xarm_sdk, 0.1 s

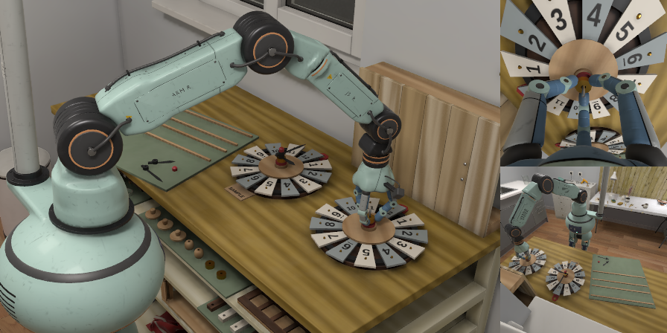R 581 -202 62, 0 -1 -100, -77 64 0, 21, tips 0 -19 146, 16 9 146, -16 10 145. Base. Camera -432 -1060 974, 52 68 -51, 79 -61 0
arm.set_servo_cartesian([581.1, -202.3, 62.2, -179.8, -0.3, -129.8])
arm.set_gripper_position(127)
arm.move_thumb(0.0, -18.6, 145.7)
arm.move_index(16.1, 8.5, 145.6)
arm.move_middle(-16.1, 10.0, 145.5)
base.move(0.0, 0.0, 0.0)

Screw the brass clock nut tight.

arm.set_servo_cartesian([581.0, -202.4, 62.3, -179.8, -0.3, -153.3])
arm.set_gripper_position(38)
arm.move_thumb(0.0, -11.8, 142.6)
arm.move_index(7.7, 4.1, 141.6)
arm.move_middle(-7.6, 4.2, 141.3)
base.move(0.0, 0.1, 0.0)
